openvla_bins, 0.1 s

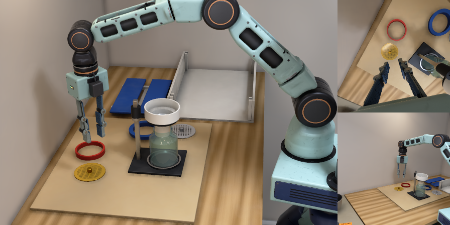R -208 53 1501, 4 88 47, 76 -33 55, 34. Camera 913, -3 -88 -48

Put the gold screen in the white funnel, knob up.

124 138 136 128 128 128 62
